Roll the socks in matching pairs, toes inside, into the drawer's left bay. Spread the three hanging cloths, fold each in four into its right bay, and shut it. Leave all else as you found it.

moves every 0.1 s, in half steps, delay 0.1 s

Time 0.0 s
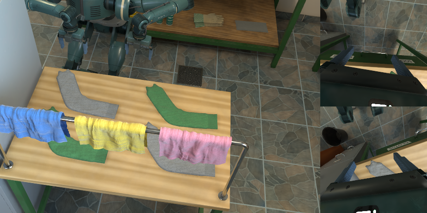C553 R415837579500600500596500473110e350791616 L494845583500600499597500474110e549795634

hold
E504490
E514465
E527432
E538404
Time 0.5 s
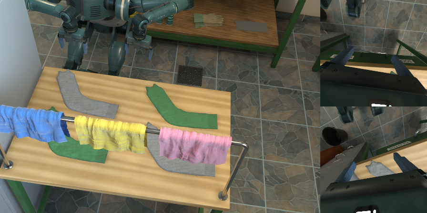C553 R415837579500600500596500473110e350791616 L494845583500600499597500474110e549795634

E543393
E539402
E528431
hold
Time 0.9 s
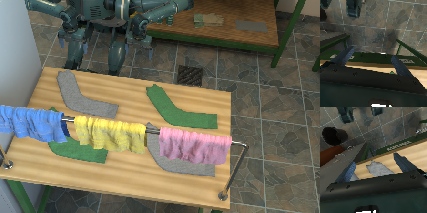C553 R415837579500600500596500473110e350791616 L494845583500600499597500474110e549795634

hold
hold
hold
hold
hold
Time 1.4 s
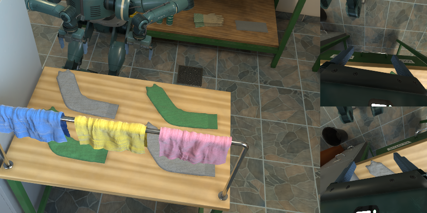C553 R415837579500600500596500473110e350791616 L494845583500600499597500474110e549795634

hold
R500496500 L500496500
R500486500e500486500 L500486500e500486500
R500472500e500470500 L500472500e500470500
R500458500e500458500 L500458500e500458500
R500450500e502454501 L500450500e499452502
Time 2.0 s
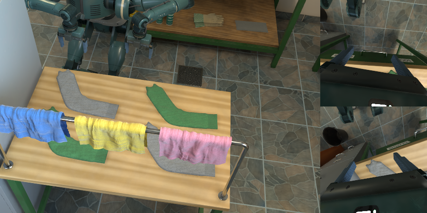C553 R415834579500600500596500473110e350788616 L494842583500600499597500474110e549792634

R500448500e502454501 L500448500e499452502
R500454500e500456500 L500454500e500456500
R500454500e500454500 L500454500e500456500
R500456500e500456500 L500456500e500456500
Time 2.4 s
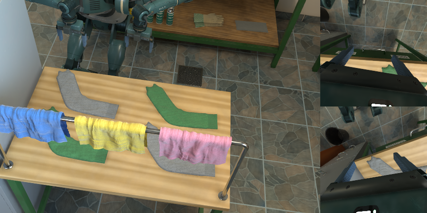C553 R415823579500600500596500473110e350778616 L494832583500600499597500474110e549782635

R500456500e500456500 L500456500e500456500
R500458500e500458500 L500458500e500458500
R500460500e500458500 L500460500e500458500
R500462500e500460500 L500462500e500460500
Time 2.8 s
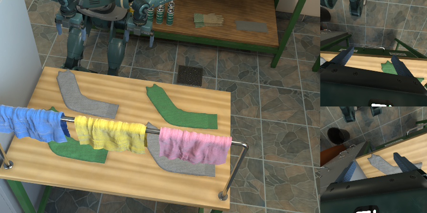C553 R415814579500600500596500473110e350769616 L494822583500600499597500474110e549773635

R500460500e500460500 L500460500e500460500
R500460500e500460500 L500460500e500460500
R500460500e500460500 L500460500e500460500
R500464500e498462499 L500464500e501462498
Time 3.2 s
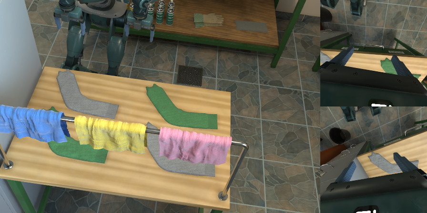C553 R415805579500600500596500473110e350760616 L494814583500600499597500474110e549764635

R500472500e497464497 L500472500e503466497
R500484500 L500484500
hold
hold
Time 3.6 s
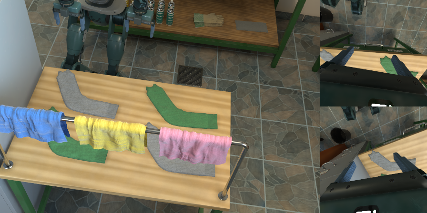C553 R415799579500600500596500473110e350753616 L494808583500600499597500474110e549757634

hold
R500498500
hold
B500501500
B501504501
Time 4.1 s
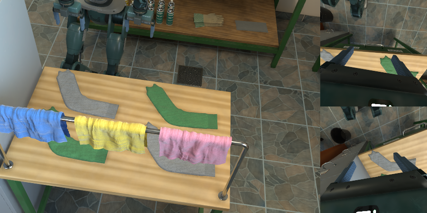C553 R415799579500600500596500473110e350753616 L494808583500600499597500474110e549758634

B502508502
B502512503
B503516504
B504519505
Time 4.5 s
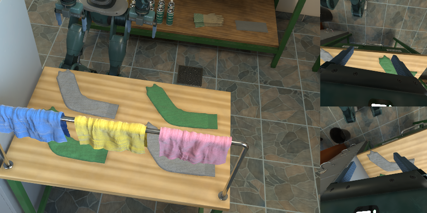C553 R418799577500600500596500474110e353753614 L497808582500600499597500474110e552758634

B505523506
B505526507
B505529508
B506532508
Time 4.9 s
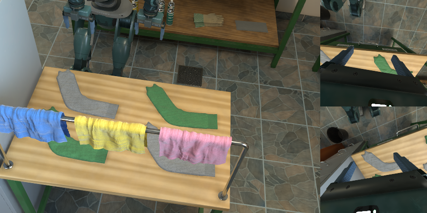C553 R428799573500600500597500475110e362753609 L507808579500600499597500476110e561758632

B506535509
B507537509
B507538510
B508539510
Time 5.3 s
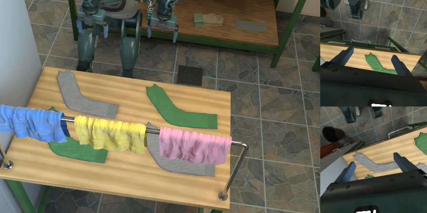C553 R444799567500600500598500478110e377753601 L523808575500600499598500478110e576758629

B507539510
B507539510
B507540511
B508540511
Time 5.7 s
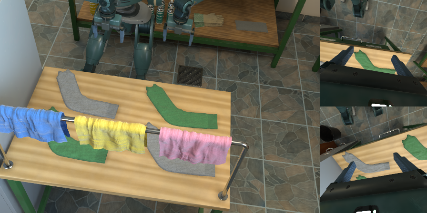C553 R462799560500600500598500481110e395753592 L541808571500600499598500481110e593758626

B508539510
B507537509
B506535509
B506533509
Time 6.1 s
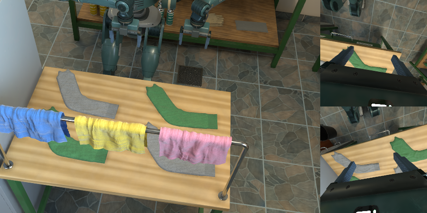C553 R481799554500600500599500484110e413753584 L560808567500600499599500484110e609758624

B506531508
B506528507
B505526507
B504522506
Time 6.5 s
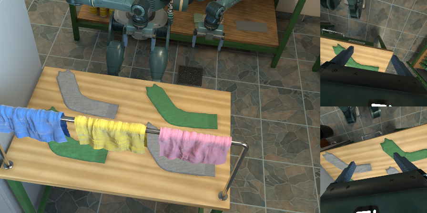C553 R496799550500600500599500486110e427753578 L575808564500600499599500487110e623758622

B503518505
B503514503
B502510502
B501507502
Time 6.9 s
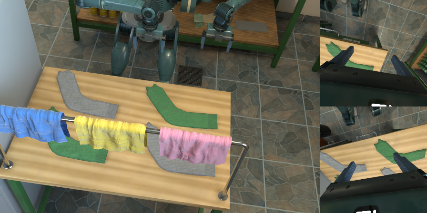C553 R506799547500600500599500487110e436753574 L584808563500600499599500488110e631758622

B501503501
B509501500
B523500500
B539500500
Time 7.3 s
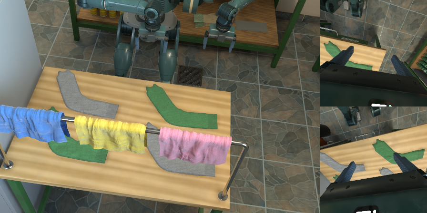C553 R508799546500600500599500488110e438753573 L586808562500600499599500488110e633758620

B550500500
B557500500
B558500501
L500500500 B554500501
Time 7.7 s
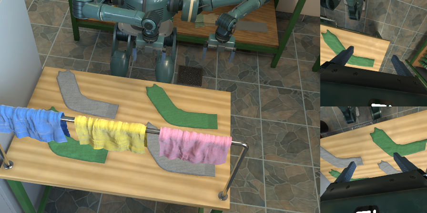C553 R505799526500600500599500488110e436753554 L583808543500600499599500488110e630758601

B544500500
B529500500
B513500500
hold
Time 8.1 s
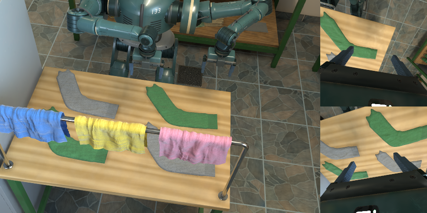C553 R503800507500600500599500488110e433753534 L581808523500600500599500489110e628757582

hold
hold
hold
hold
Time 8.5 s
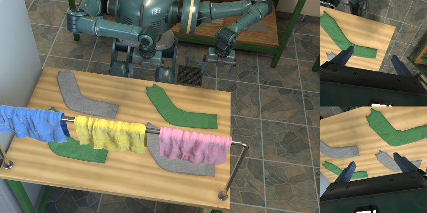C553 R503799507500600500599500488110e433753534 L581808523500600499599500489110e628758582

hold
E493505
E471523
E439548
E406574
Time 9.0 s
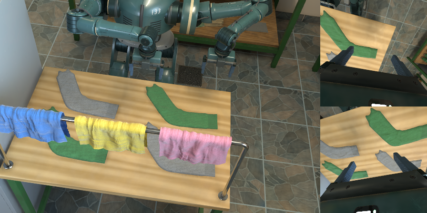C553 R503799507500600500599500488110e433753534 L581808523500600499599500489110e628758582

E385590
E381593
E397581
E430555
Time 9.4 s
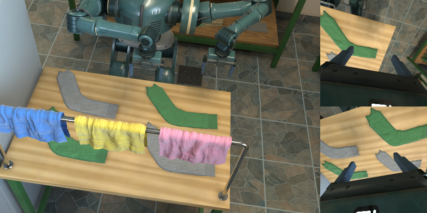C553 R503799507500600500599500488110e433753534 L581808523500600499599500489110e628758582

hold
hold
hold
hold
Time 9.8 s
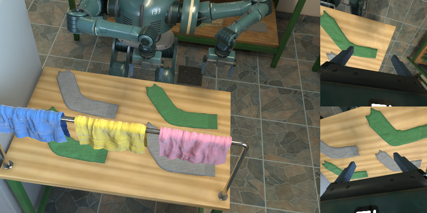C553 R503799507500600500599500488110e433753534 L581808523500600499599500489110e628758582

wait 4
B499500498
B499500496
B500500494
B500500492
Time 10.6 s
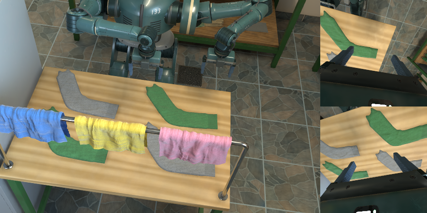C553 R502799507500600500599500487110e433753535 L580808523500600499599500488110e628758582

B500500490
B500500488
B500500487
B500500486
